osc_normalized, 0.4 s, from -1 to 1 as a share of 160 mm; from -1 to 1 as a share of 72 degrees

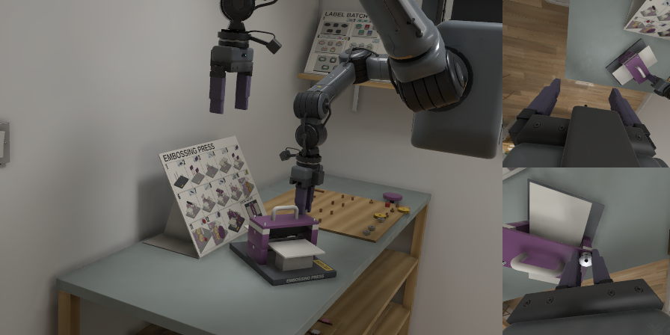R 391 -63 990, 1 0 -100, -14 -99 0, 23. L 432 315 1300, 0 0 -100, 0 -100 0, 94. Base. Camera -181 1391 1459, 44 -87 -23, -88 -47 8

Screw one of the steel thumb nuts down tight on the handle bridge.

[0.000, -0.002, 0.000, 0.012, 0.002, -0.701, 1.00, 0.000, 0.000, 0.000, 0.000, 0.000, 0.000, -1.00, 0.000, 0.000, 0.000]
